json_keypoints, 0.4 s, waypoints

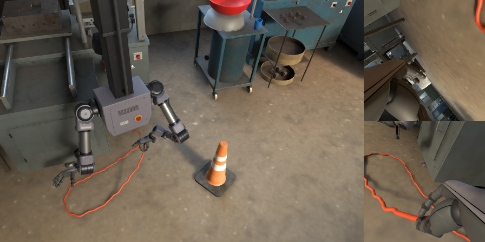R 77 -136 226, -23 15 -96, 67 75 -5, 46, tips 19 44 123, 22 60 123, 5 149 106, -20 141 101, -44 121 87. L 33 486 257, -82 55 -15, -57 -80 19, 96, tips 15 12 123, 26 -105 124, 5 -106 125, -16 -106 122, -40 -102 103. Base. Camera -1210 347 2003, 58 -37 -72, -50 -87 4
{"right": {"points": [104.6, -153.4, 341.6, 55.1, -160.6, 227.6, 99.1, -111.3, 224.6], "thumb": [19.4, 43.5, 122.7], "index": [21.7, 60.0, 122.6], "middle": [5.0, 149.3, 105.7], "ring": [-19.7, 141.3, 100.9], "little": [-43.9, 120.5, 87.0]}, "left": {"points": [130.9, 419.4, 274.7, -0.7, 439.7, 267.8, 65.9, 532.2, 245.9], "thumb": [15.0, 12.0, 123.1], "index": [25.9, -105.4, 124.4], "middle": [5.0, -106.2, 125.3], "ring": [-16.1, -106.3, 121.7], "little": [-39.7, -102.0, 103.2]}, "base": [0.0, 0.0, 0.000]}

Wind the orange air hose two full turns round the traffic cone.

{"right": {"points": [104.3, -153.6, 356.9, 59.5, -153.9, 242.6, 93.8, -115.6, 240.7], "thumb": [21.4, 56.0, 117.3], "index": [20.7, 48.1, 117.3], "middle": [5.0, 148.7, 106.5], "ring": [-19.4, 141.2, 101.4], "little": [-43.5, 120.6, 86.9]}, "left": {"points": [131.0, 419.4, 274.8, -0.6, 439.8, 267.9, 66.0, 532.2, 245.9]}}
